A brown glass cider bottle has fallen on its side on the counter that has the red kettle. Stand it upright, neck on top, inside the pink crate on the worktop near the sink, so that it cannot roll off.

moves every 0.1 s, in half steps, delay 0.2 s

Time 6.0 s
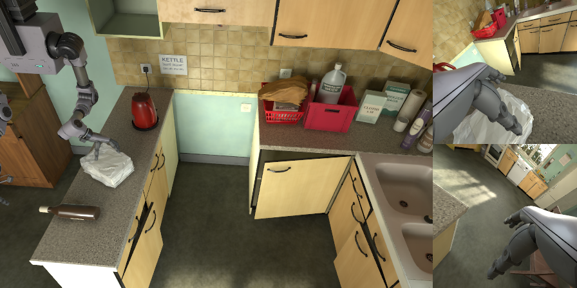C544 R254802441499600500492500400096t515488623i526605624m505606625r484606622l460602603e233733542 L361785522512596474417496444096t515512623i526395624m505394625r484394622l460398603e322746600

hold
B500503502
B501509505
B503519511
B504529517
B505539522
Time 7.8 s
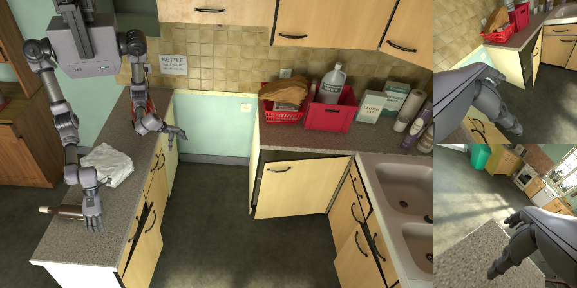C544 R383802437499600500524500403096t515488623i526605624m505606625r484606622l460602603e332733526 L460785547520596479439496421096t515512623i526395624m505394625r484394622l460398603e398746609

B506545526
B505537522
B503528517
B502519511
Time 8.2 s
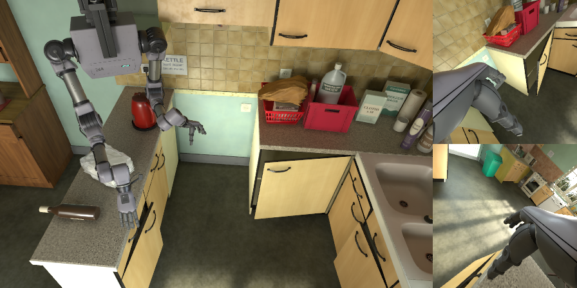C544 R416802442499600500531500405096t515488623i526605624m505606625r484606622l460602603e357733527 L483785559522596481446496416096t515512623i526395624m505394625r484394622l460398603e417746616

B501509505
hold
hold
hold
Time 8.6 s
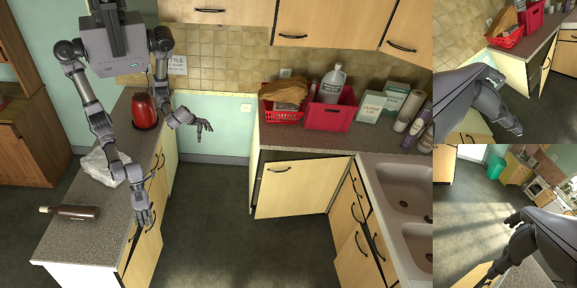C544 R423802444499600500533500406096t515488623i526605624m505606625r484606622l460602603e363733527 L488785562522596482447496415096t515512623i526395624m505394625r484394622l460398603e421746617

hold
hold
R490500502493502497500t500501500i500499500m500499500r500499500
R477500505487504495500t500504501i500496501m500496500r500496500l501497502
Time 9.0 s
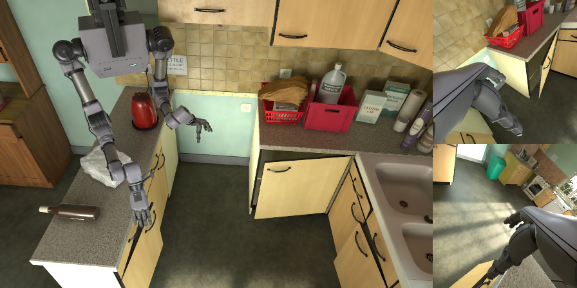C544 R423802444499600500533500406096t515488623i526605624m505606625r484606622l460602603e363733527 L488785562522596482447496415096t515512623i526395624m505394625r484394622l460398603e421746617

R460502511480504492500t500507501i499493501m500493500r501493500l501495503
R447498512475504491500t500509501i499491501m500490500r501491500l502493504
R430498516470504493500t500510500i499490500m500489500r501490500l502492504
R416498519464504496500t500510500i499490500m500489500r501489500l502491503
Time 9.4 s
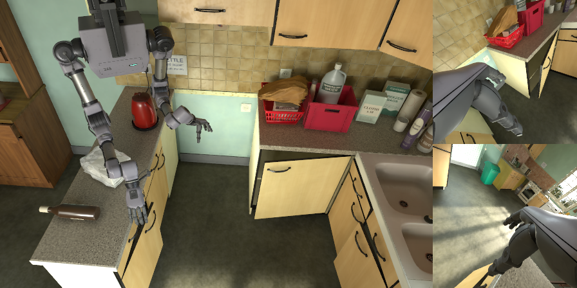C544 R416802445504599486530486406088t515495624i525597626m505599625r485599622l461597606e357740538 L488785562522596482447496415096t515512623i526395624m505394625r484394622l460398603e421746617

R404500522461502499500t500503500i500499500m500499500r501494500l501495502
R400500521462498503500t500517500i499493500m500495500r500495500l501496501
R394500520464494506500t500504500i500498500m500497500r500499500
R394502520465490510500i500497500m500495500r500498500
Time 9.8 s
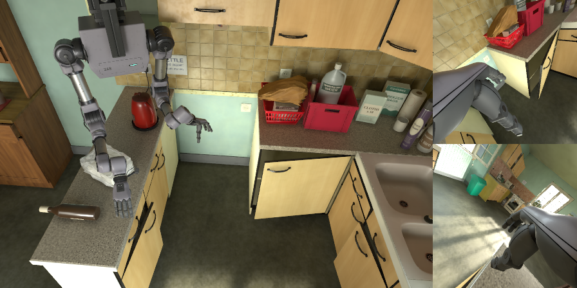C544 R397801448505592461529461413070t515506625i524590626m505591625r485589622l463587610e342748555 L488785562522596482447496415096t515512623i526395624m505394625r484394622l460398603e421746617

R392502521466488514500
R392502521469484515500i500499500
R395502518473482516500r500499500
R397504517475480518500
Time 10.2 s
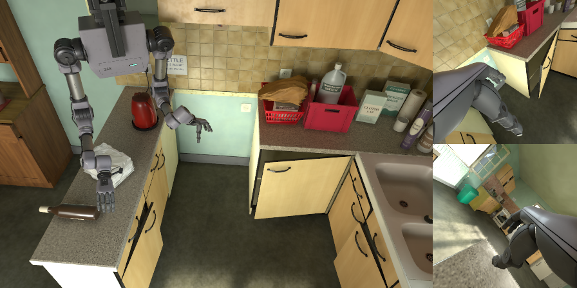C544 R374801452502580440541444427064t515508624i524587626m505587625r486587622l464586610e322748564 L488785562522596482447496415096t515512623i526395624m505394625r484394622l460398603e421746617

R395504518478478519500
R397504517481478517500
R396502513492478508500
R391504515502480500500
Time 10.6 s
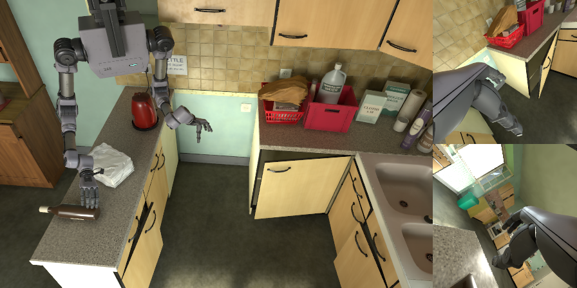C544 R353801456503569428558440445064t515507624i524586626m505586625r486587622l464586610e302743566 L488785562522596482447496415096t515512623i526395624m505394625r484394622l460398603e421746617

R392504514509482496500
R392506514515484494500
R390506513521486493500
R390506511527488492500
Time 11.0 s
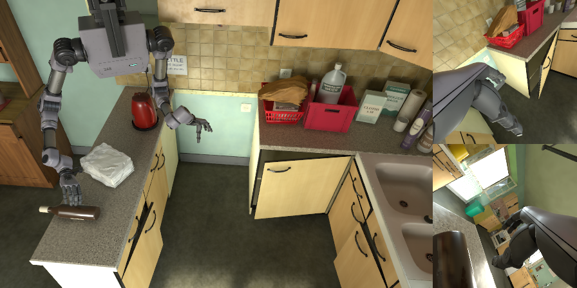C544 R330802459514573433564442450064t515507624i524586626m505586625r486587622l464586610e282733563 L488785562522596482447496415096t515512623i526395624m505394625r484394622l460398603e421746617

R394508512531494491500
R400508511533498490500
R408510511535504490500
R418512509535510490500
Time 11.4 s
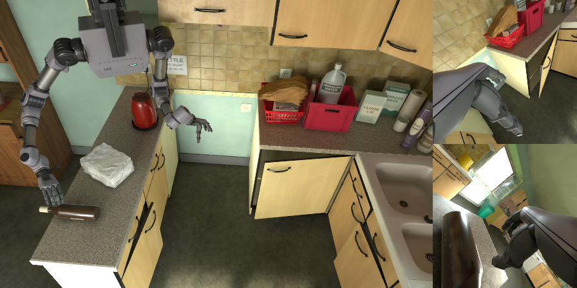C544 R308804462523584451564449443064t515507624i524586626m505586625r486587622l464586610e270722557 L488785562522596482447496415096t515512623i526395624m505394625r484394622l460398603e421746617

R430512508534514488500
R438512506532516487500
R446514504530518487500
R452516505528520487500
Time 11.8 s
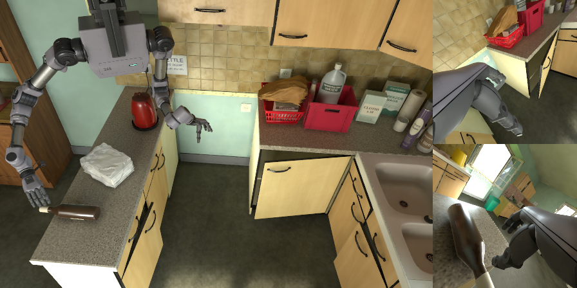C544 R293807465528591470554460426064t515507624i524586626m505586625r486587622l464586610e266717554 L488785562522596482447496415096t515512623i526395624m505394625r484394622l460398603e421746617

R460516503527522485500
R466516504525522484500
R470516503523524484500
R476516503523524484500
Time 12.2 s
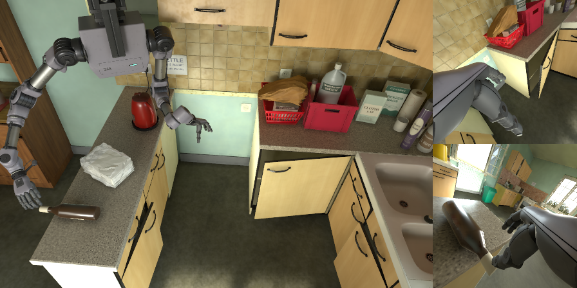C544 R284810466535592484538471412064t515507624i524586626m505586625r486587622l464586610e267718551 L488785562522596482447496415096t515512623i526395624m505394625r484394622l460398603e421746617

R480518503523526484500
R484520502521526485500
R490520500521524483500
R494520501521526483500
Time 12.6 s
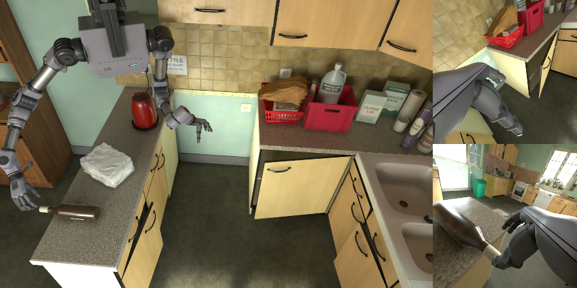C544 R280814467543590492518483403064t515507624i524586626m505586625r486587622l464586610e269720549 L488785562522596482447496415096t515512623i526395624m505394625r484394622l460398603e421746617

R500520498519524483500
R502520500515522484500
R506516499511518487500
R504512501510514490500
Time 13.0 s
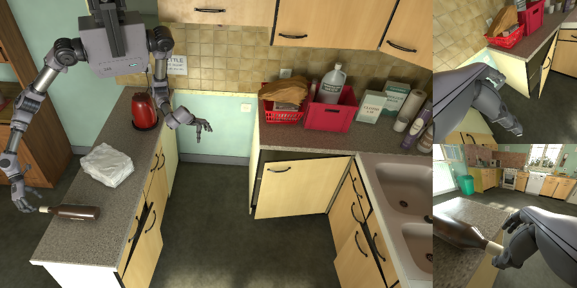C544 R280818467553584496499495400064t515507624i524586626m505586625r486587622l464586610e273723547 L488785562522596482447496415096t515512623i526395624m505394625r484394622l460398603e421746617

hold
R502502500
hold
hold
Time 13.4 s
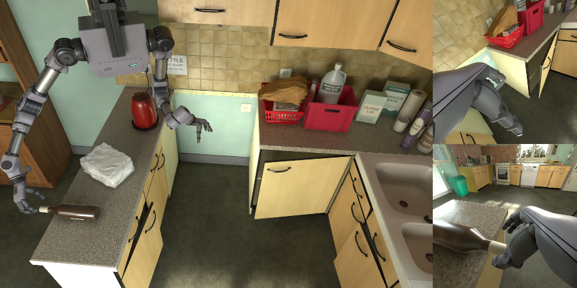C544 R280819467557582496493500400064t515507624i524586626m505586625r486587622l464586610e274724547 L488785562522596482447496415096t515512623i526395624m505394625r484394622l460398603e421746617

R510510500500502500500t500504500i500498500m500496500r500497500l501497500
R522522499t500505500i500496500m500495500r500495500l501496500
R533532499t500505500m500495500l501496500
R534532496t500504500i500496500m500495500r500495500l501496500
R533530499t500504500i500496500m500495500r500495500l501496500
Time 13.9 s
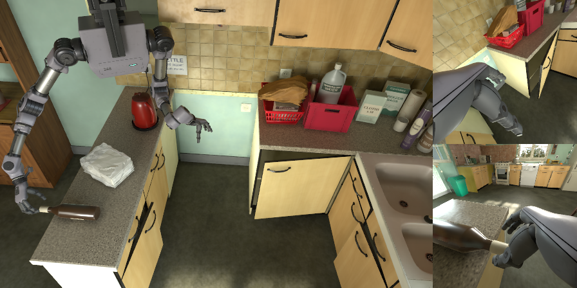C544 R284822467557582495492500400057t515511624i524583626m505582625r486583622l464583610e278727546 L488785562522596482447496415096t515512623i526395624m505394625r484394622l460398603e421746617

R531528499t500504500i500496500m500495500r500495500
R522522499t500504500i500495500m500495500r500495500l501497500
R514516499t500504500i499495500m500495500r500495500l501497500
R508508498t500504500i499494500m500495500r500495500l501497500
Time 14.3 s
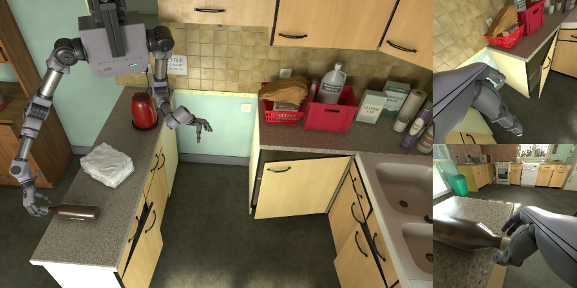C544 R290828466557582495492500400047t515516624i523579626m505576625r487577622l465578610e284731543 L488785562522596482447496415096t515512623i526395624m505394625r484394622l460398603e421746617

Rt500504500i499494500m500495500r500495500l501497500
Rt500504500i499494500m500495500r500495500l501497500
Rt500504500i499493500m500495500r500495500l501496500
Rt500504500i499493500m500495500r500495500l501496500
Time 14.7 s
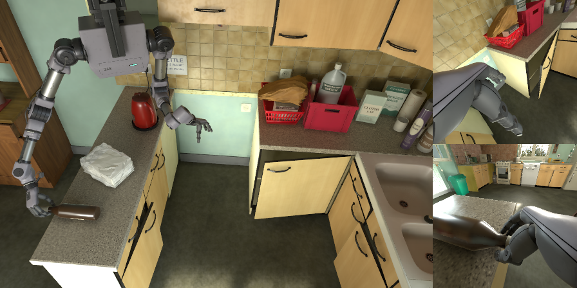C544 R292830466557582495492500400036t515520624i523571626m505570625r487571622l466574610e285731542 L488785562522596482447496415096t515512623i526395624m505394625r484394622l460398603e421746617

Rt500504500i499493500m500495500r500495500l501496500
R500500500t499500500i499493500m500495500r500495500l501496500
Ri500498499m500495500r500495500l501495500
Rt500503500i500496499m500499500r501494500l501494500
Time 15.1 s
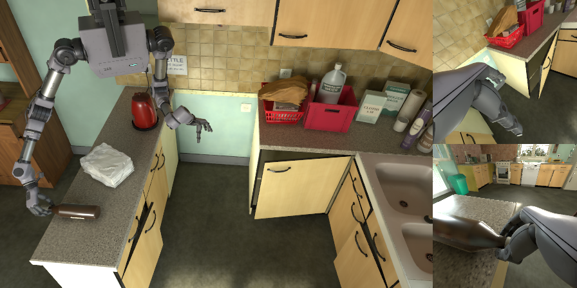C544 R292830466557582495492500400027t515523625i522564626m505564626r488565622l467569610e285731542 L488785562522596482447496415096t515512623i526395624m505394625r484394622l460398603e421746617

Rt502519496i499490497m500498499r501494500l502492500
Rt503533489i499483494m500494496l502492500
Rt504540483i498478491m500490495r500494498
Rt504538484r501493497
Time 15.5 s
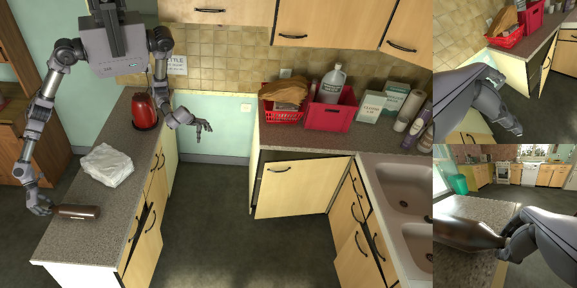C544 R292830466557582495492500400024t515523625i522563626m505562626r488558622l469561610e285731542 L488785562522596482447496415096t515512623i526395624m505394625r484394622l460398603e421746617

Rt505538484i498476490m500489495l500496499
Rl500495499
Rl500496499
R500498500500502502500
R498490500501502506500
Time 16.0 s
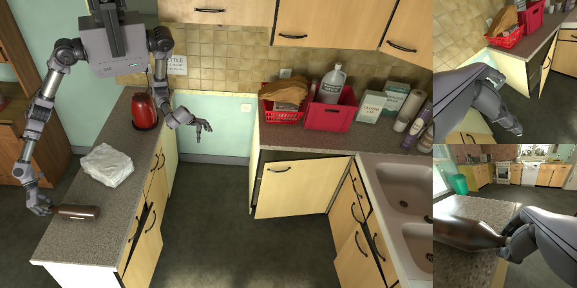C544 R292830466557582495492500400023t515525624i522563626m505562625r488557622l470557610e285731542 L488785562522596482447496415096t515512623i526395624m505394625r484394622l460398603e421746617

R498480500500500510500
R500470498499500515500
R498466498500500516500
R496464499500500516500
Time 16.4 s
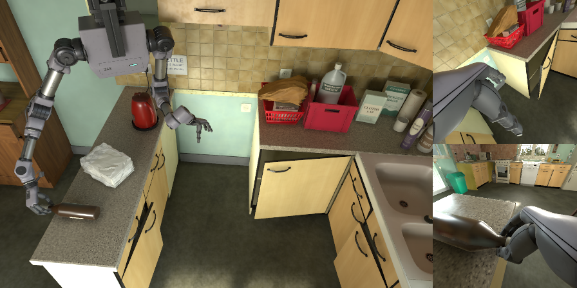C544 R291828467553584496492500400023t515525624i522563626m505562625r488557622l470557610e281731550 L488785562522596482447496415096t515512623i526395624m505394625r484394622l460398603e421746617

R498464498499500515500
R498466498499500515500
R498468498499500515500i498475490m500493497l500499500
R500466498499500515500t505533486i498474489m500495498
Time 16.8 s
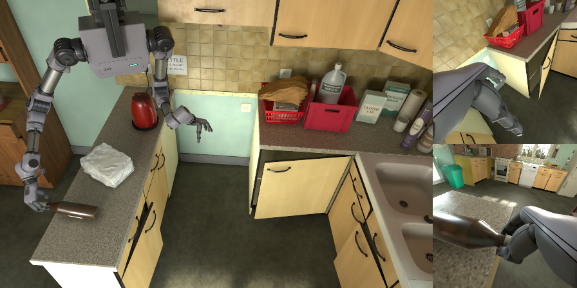C544 R291821467544590496492499400018t515528624i522563626m505559624r489552620l470555609e278729559 L488785562522596482447496415096t515512623i526395624m505394625r484394622l460398603e421746617

R502464500501500514500t503520492i498475490m500495500
R502464502502500516500l500499500
R504460499500500518500t503520492m500496499
R508454498499498523500t504523490i498476489m500497499
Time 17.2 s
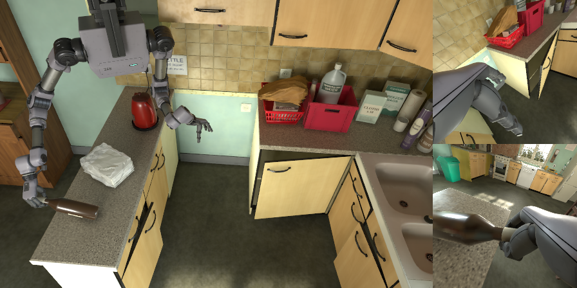C544 R292814467534594496492499400000t515541620i521557625m505551622r489551619l470554609e276729564 L488785562522596482447496415096t515512623i526395624m505394625r484394622l460398603e421746617

R512448499500498525500
R518442498500498529500
R522438497501498533500
R530434497500498537500
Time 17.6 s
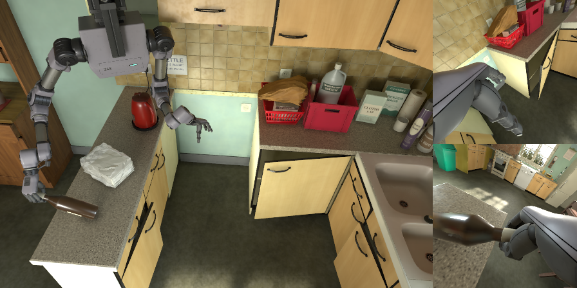C544 R293805467518598497493498400000t515540621i521557625m505549621r489551619l471553609e275728568 L488785562522596482447496415096t515512623i526395624m505394625r484394622l460398603e421746617

R532436497499496539500
R534442498496494538500
R539446499496492536500
R544450502494490536500
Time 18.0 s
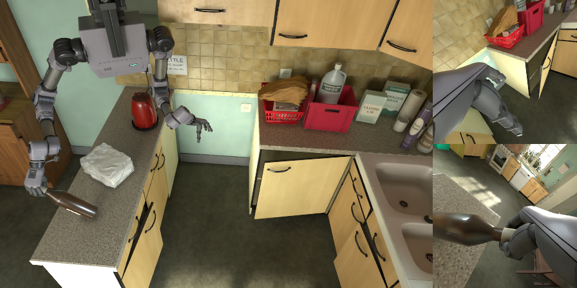C544 R299793466491600496495496400000t515540621i521557625m505548621r489551619l471553609e282733570 L488785562522596482447496415096t515512623i526395624m505394625r484394622l460398603e421746617

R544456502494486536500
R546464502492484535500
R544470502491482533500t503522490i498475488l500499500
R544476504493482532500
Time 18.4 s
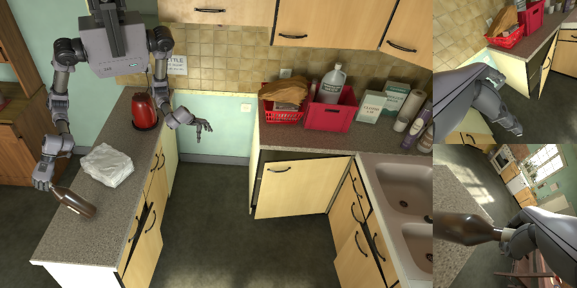C544 R307783467465593490505491400000t516540621i521556625m505548621r489551619l471553609e300742574 L488785562522596482447496415096t515512623i526395624m505394625r484394622l460398603e421746617

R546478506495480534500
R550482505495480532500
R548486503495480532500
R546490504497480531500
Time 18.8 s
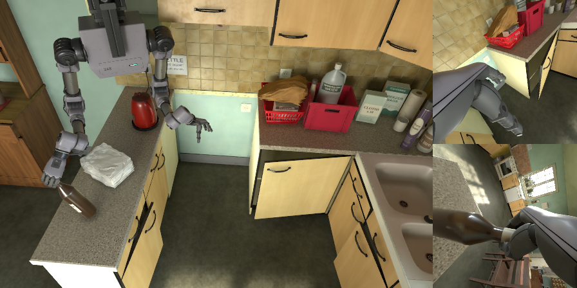C544 R316779467446582480521490403000t516540621i521556625m505548621r489551619l471552609e319747579 L488785562522596482447496415096t515512623i526395624m505394625r484394622l460398603e421746617

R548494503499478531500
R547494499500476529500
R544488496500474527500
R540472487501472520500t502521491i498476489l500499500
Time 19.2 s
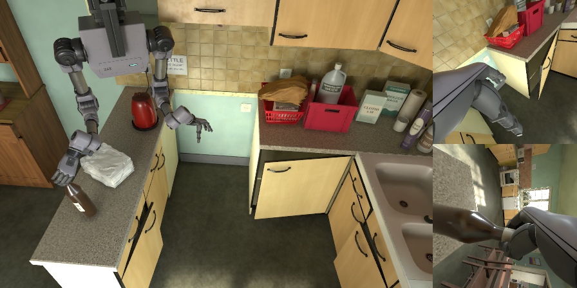C544 R326776468433567468537494407000t516540621i521556625m505548621r489551619l471552609e333747583 L488785562522596482447496415096t515512623i526395624m505394625r484394622l460398603e421746617

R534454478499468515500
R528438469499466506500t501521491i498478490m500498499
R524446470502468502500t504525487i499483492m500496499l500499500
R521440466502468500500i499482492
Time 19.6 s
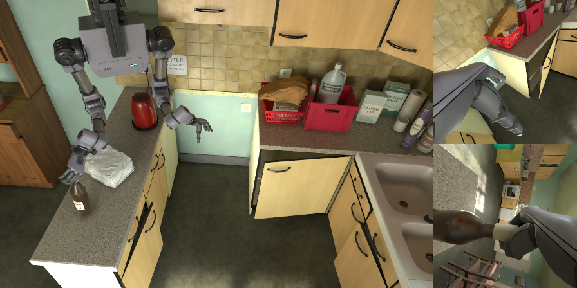C544 R334769464432557453556500417000t515543620i521550623m505549622r489551619l471552609e339747583 L488785562522596481447496415096t515512623i526395624m505394625r484394622l460398603e421746617

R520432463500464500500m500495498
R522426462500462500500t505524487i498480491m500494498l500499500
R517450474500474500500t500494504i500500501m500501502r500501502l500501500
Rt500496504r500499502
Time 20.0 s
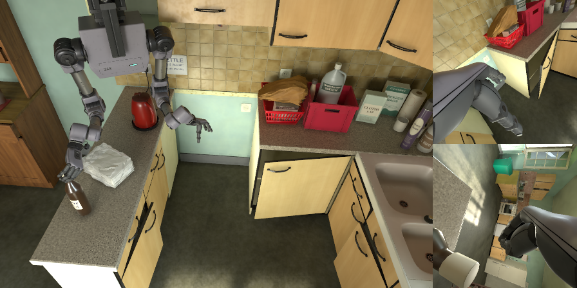C544 R340755456446557438575500434000t515545620i521551625m505549623r489551619l471551609e336748574 L488785562522596482447496415096t515512623i526395624m505394625r484394622l460398603e421746617

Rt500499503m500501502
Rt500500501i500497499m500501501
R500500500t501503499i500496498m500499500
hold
